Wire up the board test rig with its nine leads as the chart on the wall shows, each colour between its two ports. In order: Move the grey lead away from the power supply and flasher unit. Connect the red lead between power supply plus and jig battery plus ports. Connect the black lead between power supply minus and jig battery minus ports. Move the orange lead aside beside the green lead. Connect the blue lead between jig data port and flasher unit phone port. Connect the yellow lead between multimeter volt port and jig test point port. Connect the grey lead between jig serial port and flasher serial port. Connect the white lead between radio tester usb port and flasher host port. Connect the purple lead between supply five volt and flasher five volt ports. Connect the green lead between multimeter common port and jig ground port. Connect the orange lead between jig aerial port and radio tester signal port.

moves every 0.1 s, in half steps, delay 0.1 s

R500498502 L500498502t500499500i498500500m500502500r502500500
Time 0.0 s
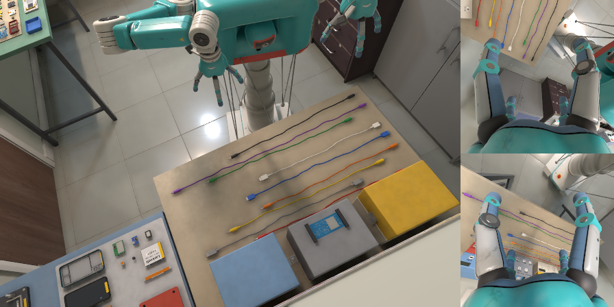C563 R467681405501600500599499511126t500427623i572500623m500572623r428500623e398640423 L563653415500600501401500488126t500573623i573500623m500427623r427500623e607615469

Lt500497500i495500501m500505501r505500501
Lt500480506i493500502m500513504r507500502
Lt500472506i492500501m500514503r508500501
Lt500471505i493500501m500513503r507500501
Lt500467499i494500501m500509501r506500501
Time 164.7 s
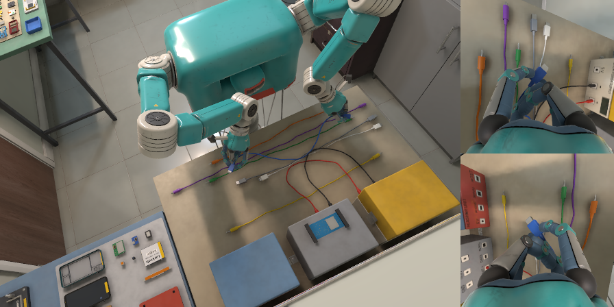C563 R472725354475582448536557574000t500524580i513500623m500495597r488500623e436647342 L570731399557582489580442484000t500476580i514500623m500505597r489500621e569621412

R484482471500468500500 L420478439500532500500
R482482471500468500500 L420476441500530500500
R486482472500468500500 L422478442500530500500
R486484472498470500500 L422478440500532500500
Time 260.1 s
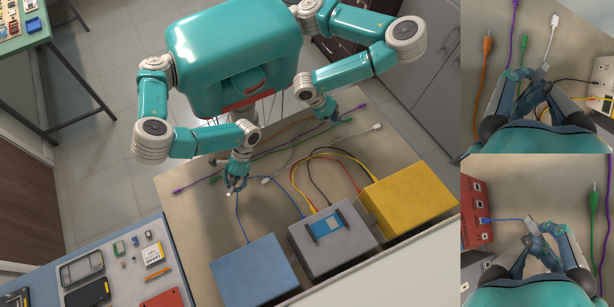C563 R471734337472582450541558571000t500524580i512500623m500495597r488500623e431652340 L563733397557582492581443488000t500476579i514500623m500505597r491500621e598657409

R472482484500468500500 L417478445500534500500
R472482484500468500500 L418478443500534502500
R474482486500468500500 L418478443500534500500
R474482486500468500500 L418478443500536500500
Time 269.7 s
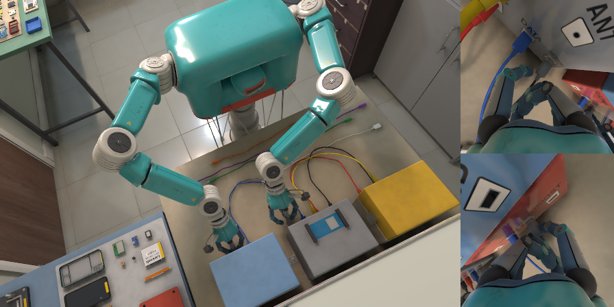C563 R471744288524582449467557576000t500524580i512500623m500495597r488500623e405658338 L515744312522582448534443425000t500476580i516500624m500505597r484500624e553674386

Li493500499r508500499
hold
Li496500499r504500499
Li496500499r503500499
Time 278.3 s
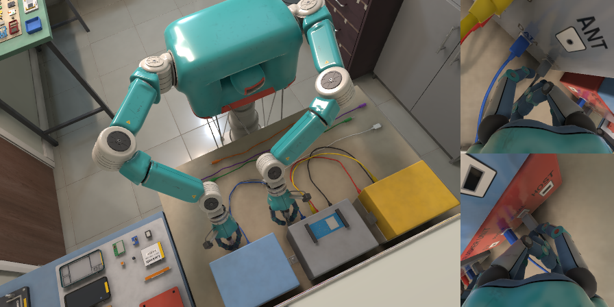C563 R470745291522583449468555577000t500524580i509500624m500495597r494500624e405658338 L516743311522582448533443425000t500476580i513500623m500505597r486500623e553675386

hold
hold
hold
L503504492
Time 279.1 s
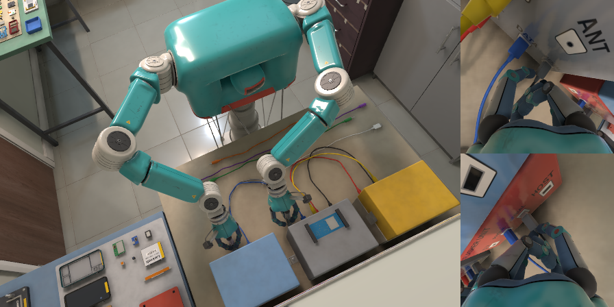C563 R470745291522583449468555577000t500524580i508500624m500495597r494500624e405658338 L516744310522582448534443425000t500476580i513500623m500505597r486500623e552676386

R510498471
R512496472
R512494474i497500498r499500498
R510492471i495500498r496500500
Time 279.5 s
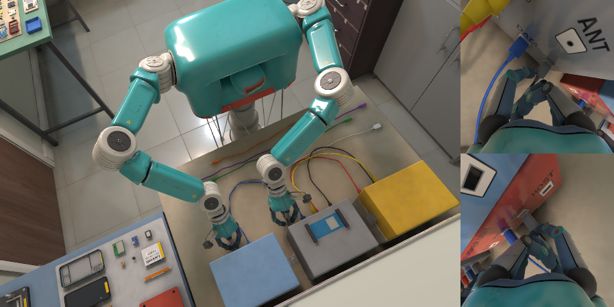C563 R471745291522583449468555577000t500524579i509500624m500495597r494500624e405658338 L516744310522582448533443425000t500476580i513500623m500505597r486500623e552676386

R508490471i494500498r494500500
R508490473i493500498r497500500
R508492473r500500501
R512494474i495500499r504500501
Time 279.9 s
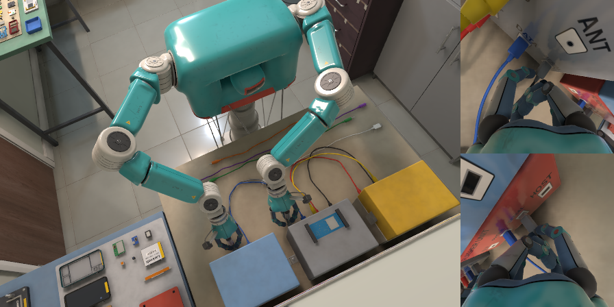C563 R470745291521583449468555577000t500524580i506500622m500495597r490500623e405658338 L516744310522582448533443425000t500476580i513500623m500505597r486500623e552676386

R514496476
R514494476
R514492474
hold
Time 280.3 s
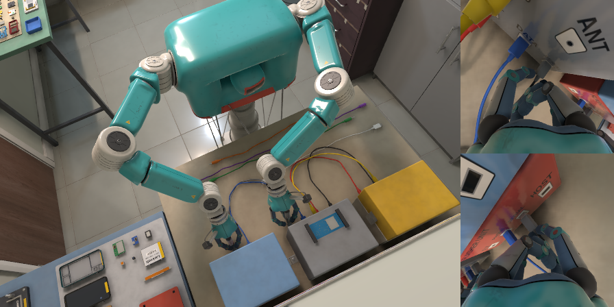C563 R470745291522583449468556577000t500524580i506500623m500495597r491500624e405658338 L516744310522582448533443425000t500476580i513500623m500505597r486500623e552676386

hold
R512496474
R512498474
R514496474
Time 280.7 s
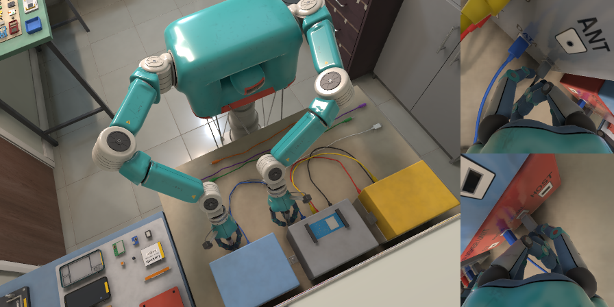C563 R470745291522583449468555577000t500524580i507500624m500495597r491500624e405658338 L516744310522582448533443425000t500476580i513500623m500505597r486500623e552676386

R516492474
R514490474
R510488473
R508490471
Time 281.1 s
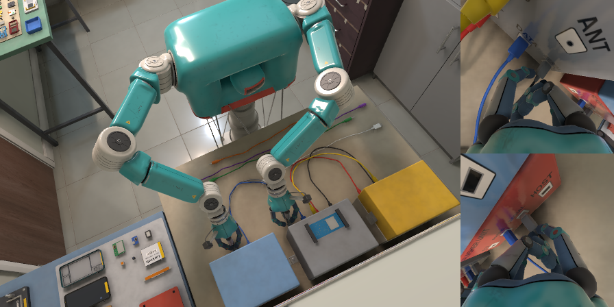C563 R470745291521583449468555577000t500524580i507500624m500495597r492500624e405658338 L516744310522582448533443425000t500476579i513500623m500505597r486500623e552676386

R506494471
R508496471i501500499r503500499
R512500474r504500498
R512496474i502500499r506500498
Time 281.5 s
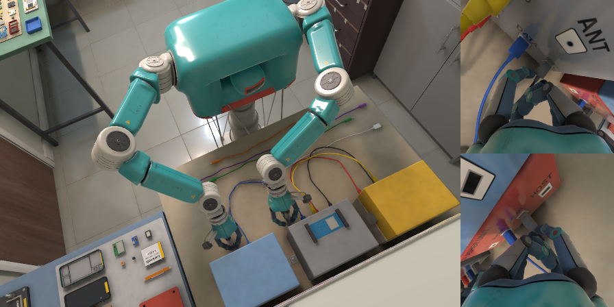C563 R470745291522583449468555577000t500524579i506500624m500495597r491500624e404658338 L516744310522582448533443425000t500476580i513500623m500505597r486500623e552676386

R510492473i500500499r506500498
Ri498500499r507500498
Ri496500500
hold
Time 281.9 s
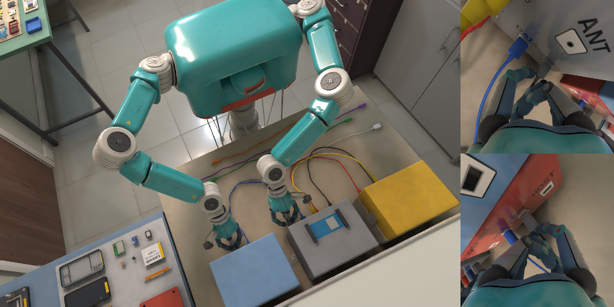C563 R471745291522583449468555577000t500524580i509500622m500495597r493500623e405658338 L516744310522582448534443425000t500476580i513500623m500505597r486500623e552676386

hold
R505494481
R504494486
R503496492
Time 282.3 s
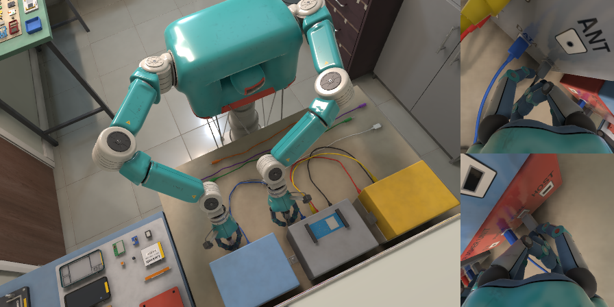C563 R470745291522583449468556577000t500524580i508500623m500495597r493500623e404658338 L516744310522582448534443425000t500476580i513500623m500505597r486500623e552676386

R501498496
R501498496r500500499
Ri495500498
Ri493500497r500500498
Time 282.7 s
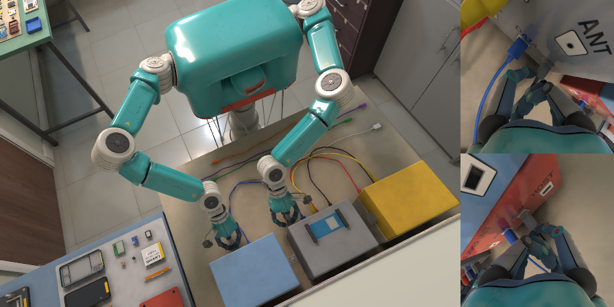C563 R470745291522582448468557576000t500524580i509500624m500495597r493500624e404658338 L517744309522582448534443425000t500476580i513500623m500505597r486500623e552676386

Ri492500497r502500497
Ri501500498r495500499
Ri507500500r494500499
Rr493500500 Li499500499
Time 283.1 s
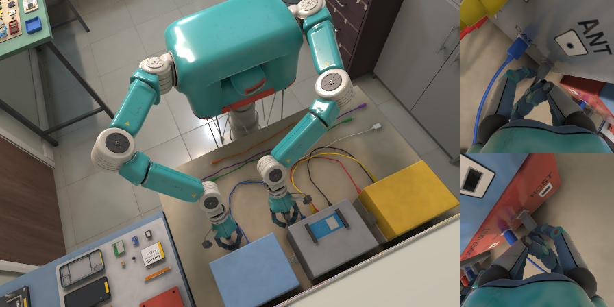C563 R470745291522582447468557576000t500524580i507500623m500495597r490500623e403658338 L517745309522582448534443425000t500476579i513500623m500505597r486500623e552676386

Ri508500500r497500501
Ri511500502r501500501
Ri508500502r503500501
Ri501500501 Li499500500
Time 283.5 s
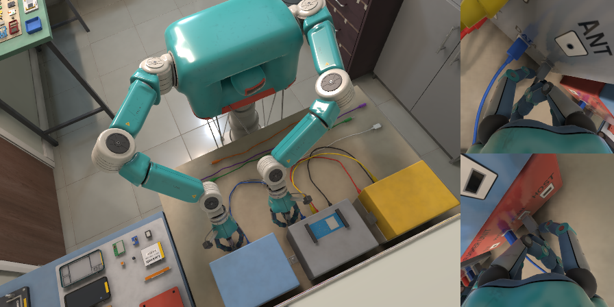C563 R471745291522582447468557576000t500524579i514500622m500495597r485500623e404658338 L517745309522582448534443425000t500476580i513500623m500505597r486500623e552676386

Ri497500501r501500500
Ri496500500 Li499500501
Ri497500500
hold
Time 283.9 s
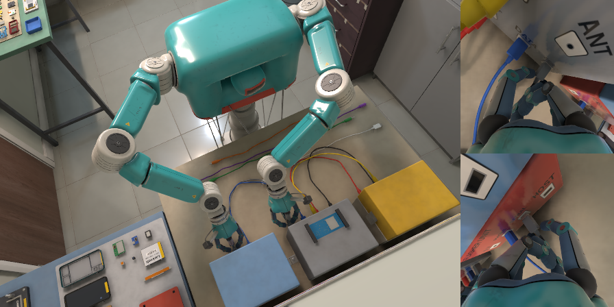C563 R471745291522582447468557576000t500524580i516500624m500495597r487500623e404658338 L517745309522582448534443425000t500476580i513500623m500505597r486500623e552676386

Li498500500
Li498500499
Li498500498
Li498500497
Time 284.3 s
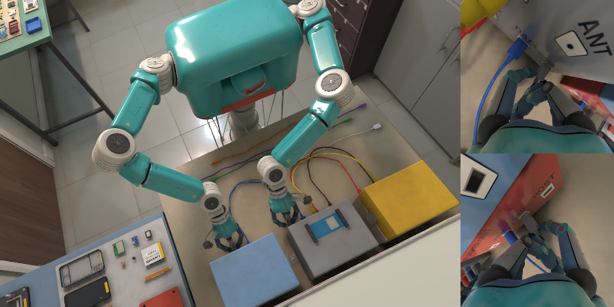C563 R471745291522582447468557576000t500524580i514500623m500495597r487500623e404658338 L517745309522582448534443425000t500476580i513500624m500505597r486500623e552676386

R499496504 Li499500497
R499494506
Li500500499
Li500500501
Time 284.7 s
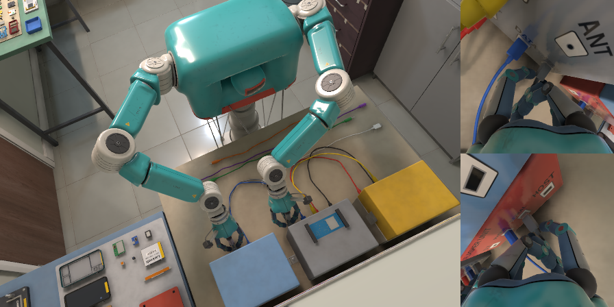C563 R471745291522582447468557576000t500524580i514500623m500495597r487500623e404658338 L517745309522583448534443425000t500476580i513500622m500505597r486500623e552676386

Li500500502
Li497500501
R498496502 Li496500501
R495496503e504494501 Li498500501
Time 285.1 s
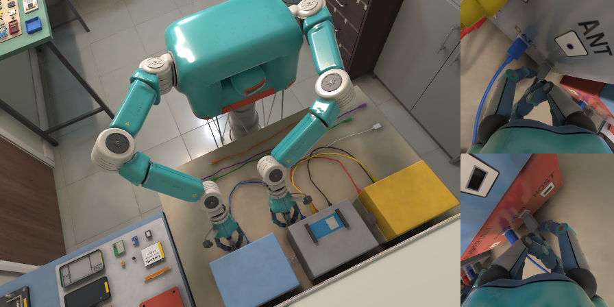C563 R471744291522582447468557576000t500524580i514500623m500495597r487500623e404658338 L517745309522582448534443425000t500476579i514500623m500505597r486500623e552676386

R495496503
R499496504 Li499500499
R500496502 Li500500498
Li503500498
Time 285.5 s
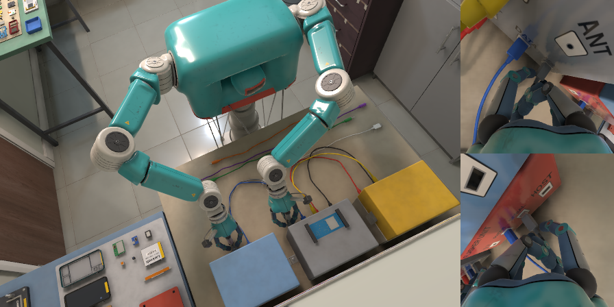C563 R470744291522582447468557576000t500524579i514500623m500495597r487500623e404657338 L517745309522582448534443425000t500476580i513500624m500505597r486500623e552675386

Li504500499
Ri493500500r506500500 Li502500499
Li499500500
hold
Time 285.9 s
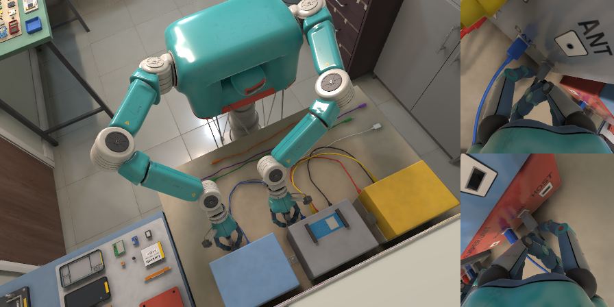C563 R470744291522582447468557576000t500524580i513500624m500495597r488500624e404657338 L517745309522582448534443425000t500476580i516500623m500505597r486500623e552676386

hold
Ri496500499r504500499
Ri495500497r505500497
Ri493500496r507500496
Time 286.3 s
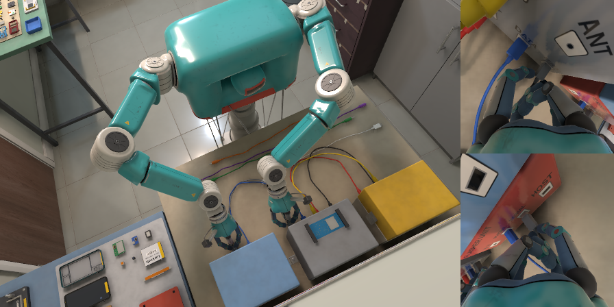C563 R470744291522582447468557576000t500524580i509500624m500495597r491500624e404657338 L517745309522582448534443425000t500476580i514500623m500505597r486500623e552676386

Ri492500495r508500495
Ri491500494r509500495
Ri490500495r510500495
hold
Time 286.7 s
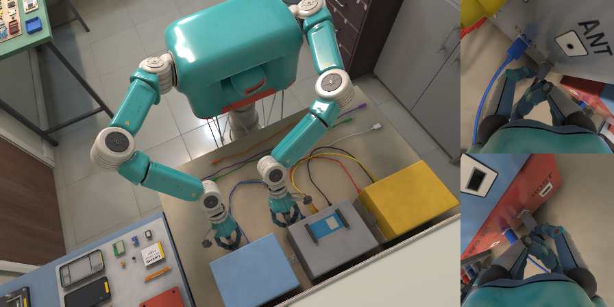C563 R470744291522582447468557576000t500524580i508500623m500495597r492500623e404657338 L517745309522583448534443425000t500476580i514500623m500505597r486500623e552676386

hold
R500498500
R500498498
R503496492
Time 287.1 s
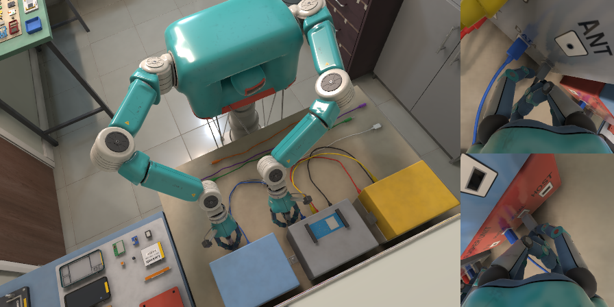C563 R470744291522582447468557576000t500524580i508500624m500495597r492500624e404657338 L517745309522582448534443425000t500476579i514500623m500505597r486500623e552676386

R506496487
R507494483i499500499r502500499
R507494481i498500499r503500499
R509494479i497500499
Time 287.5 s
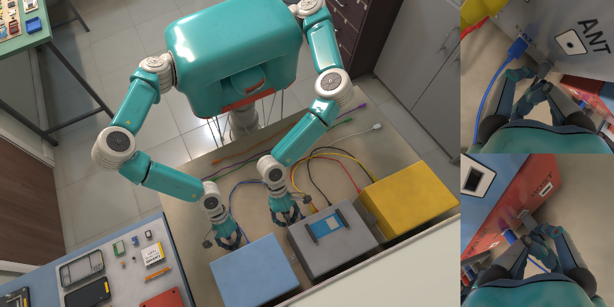C563 R470744291522583448468556576000t500524579i508500623m500495597r492500623e405657338 L517744310522582448534443425000t500476580i514500623m500505597r486500623e552676386

R511494479i496500499r504500499
R510494477i495500499r505500499
R508496475496498499500i494500498
hold
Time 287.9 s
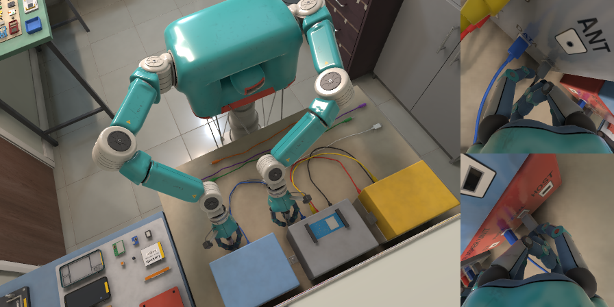C563 R470745291522583449468556577000t500524580i508500623m500495597r493500623e405657338 L516744310522582448533443425000t500476580i514500623m500505597r486500623e552676386

R506494473
hold
R510494475i498500499r501500499
hold
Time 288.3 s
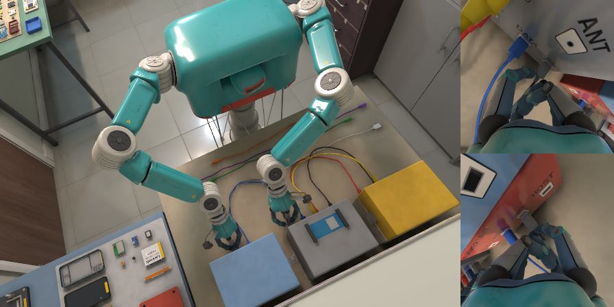C563 R470745291522583449467555576000t500524580i508500624m500495597r493500624e405657338 L516744310522582448533443425000t500476580i514500623m500505597r486500623e552676386

Ri496500498r502500498
hold
Ri495500499r504500498
Ri494500500r505500499
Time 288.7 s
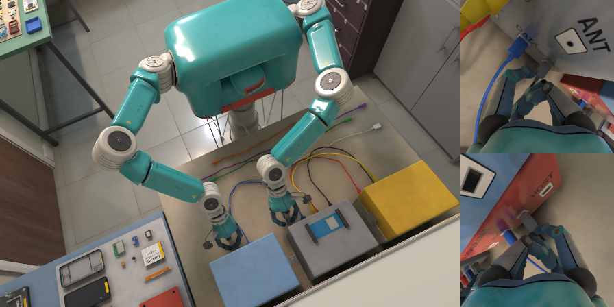C563 R470745291522583449467555577000t500524580i508500623m500495597r492500623e405657338 L516744310522582448533443425000t500476580i514500623m500505597r486500623e552676386

R510494475
R510496475
R514496476
R516494476
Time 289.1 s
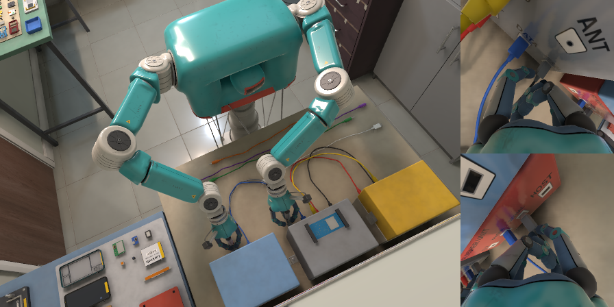C563 R470745291522583449467556576000t500524580i506500624m500495597r491500624e405657338 L516744310522582448533443425000t500476579i514500623m500505597r486500623e552676386

R514492476
R512490475i501500499r503500499
R508492473i503500499r505500498
R508494473i506500500r506500497
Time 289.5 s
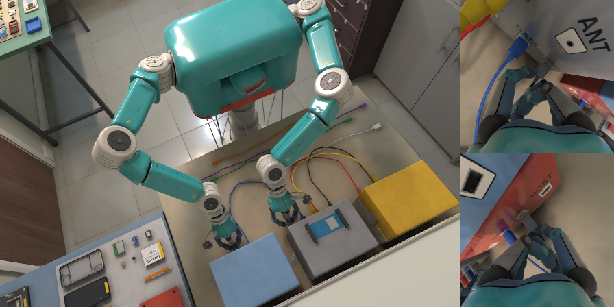C563 R470745291521583449467555577000t500524579i506500624m500495597r491500624e405657338 L516744310522582448533443425000t500476580i514500623m500505597r486500623e552676386

R508496475i504500500r507500497
R508496475i502500500r507500497
R508494475i499500501r507500498
R506492475
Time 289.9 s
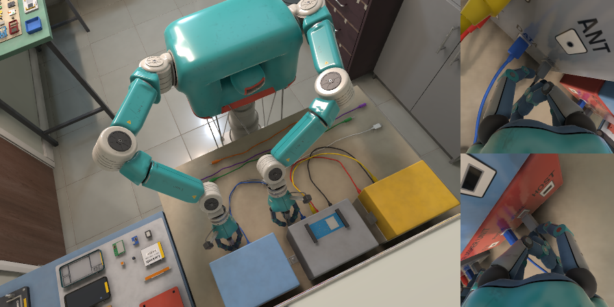C563 R471745291522583449467556576000t500524580i510500622m500495597r494500622e405658338 L516744310522582448533443425000t500476580i514500623m500505597r486500623e552676386

hold
R506492475
hold
hold
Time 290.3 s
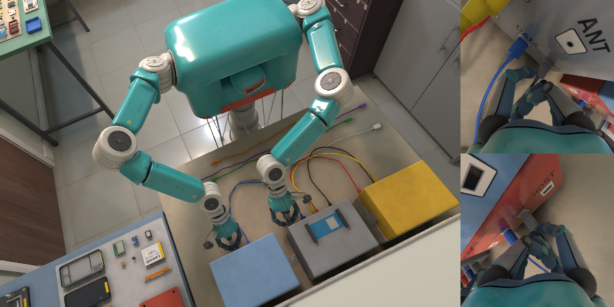C563 R471745291522583449467555576000t500524580i510500623m500495597r494500623e405657338 L516744310522582448533443425000t500476580i514500623m500505597r486500623e552676386

R506496475
R508498475
R510496475
R512492475
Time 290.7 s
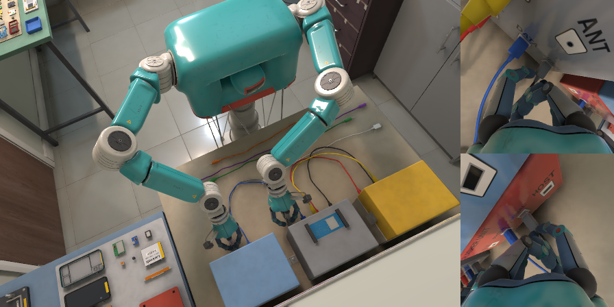C563 R471745291522583449467556576000t500524580i510500623m500495597r494500623e405658338 L516744310522582448533443425000t500476580i514500623m500505597r486500623e552676386

R510490475
R506488475
R502490472i494500500r498500500
R500494472i492500499r497500500
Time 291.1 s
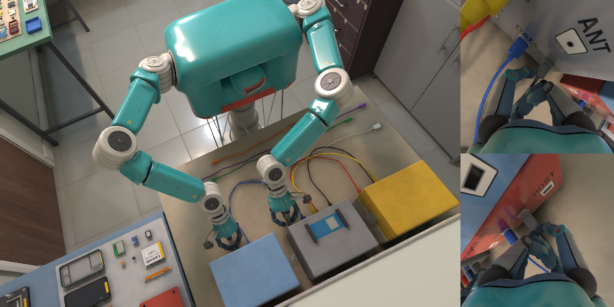C563 R471745291522583449467555577000t500524580i510500623m500495597r494500623e405657338 L516744310522582448534443425000t500476579i514500623m500505597r486500623e552676386

R504496474r497500500
R510500475i493500498
R513496478r503500499
R513492478i496500499r506500500
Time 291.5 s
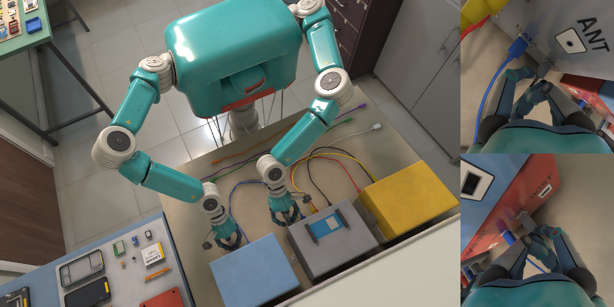C563 R470745291522583449467556576000t500524580i505500623m500495597r490500623e405658338 L516744310522582448533443425000t500476580i514500623m500505597r486500623e552675386

hold
hold
hold
hold
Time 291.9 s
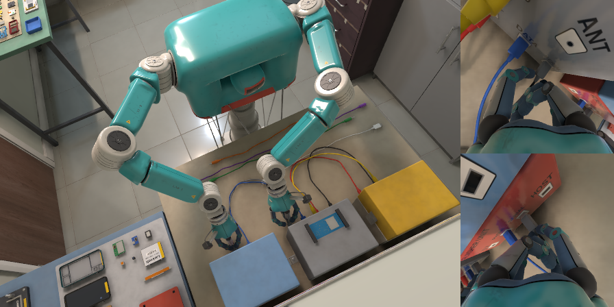C563 R470745291522583449467555576000t500524580i506500624m500495597r492500624e405657338 L516744310522582448533443425000t500476580i514500623m500505597r486500623e552676386

R509494483
R505494491
R503496496
R500496500
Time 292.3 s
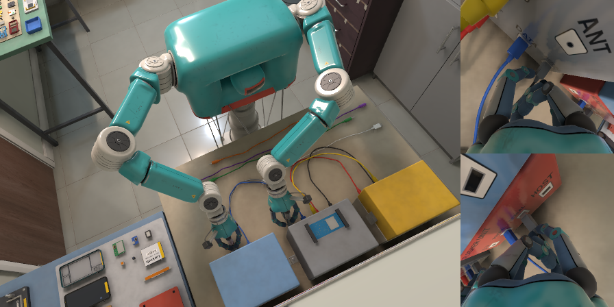C563 R470744291522583449467556576000t500524580i507500624m500495597r492500625e404657338 L517744309522582448534443425000t500476580i514500623m500505597r486500623e552676386

Ri501500499r503500497
Ri504500499 Li499500501
Ri506500500
Ri504500499r505500496
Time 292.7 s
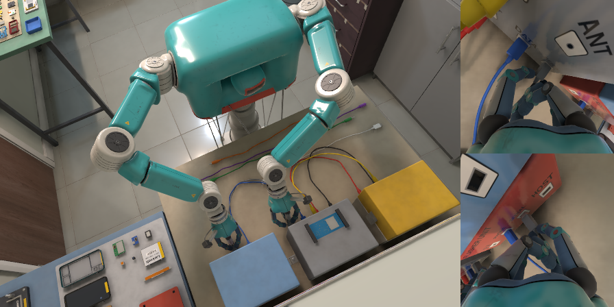C563 R470744291522582448468557576000t500524580i509500624m500495597r491500624e404657338 L517745309522582448534443425000t500476580i514500623m500505597r486500623e552676386

Ri499500498r505500496
Ri495500498r505500497 Li498500499
Ri491500498r505500499
Ri496500498r496500499 Li498500498
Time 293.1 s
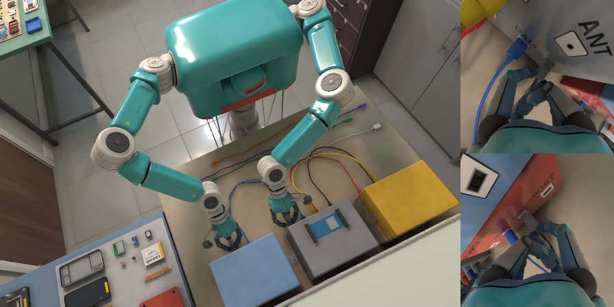C563 R470744291522582447468557575000t500524580i512500623m500495597r494500622e404657338 L517745309522582448534443425000t500476579i514500624m500505597r486500623e552676386

Ri498500498r493500500 Li498500498
Ri504500499r493500500 Li498500498
Ri507500500r493500500
Ri508500501r496500500
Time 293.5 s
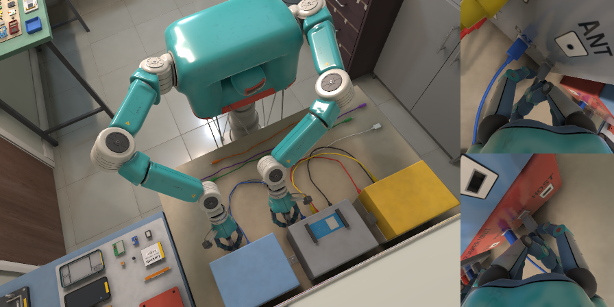C563 R470744291522582447468557575000t500524579i510500622m500495597r488500622e404657338 L517745309522583448534443425000t500476580i513500623m500505597r486500623e552676386

Ri503500500r499500500 Li499500500
Ri499500500r501500501 Li499500501
hold
Li500500501
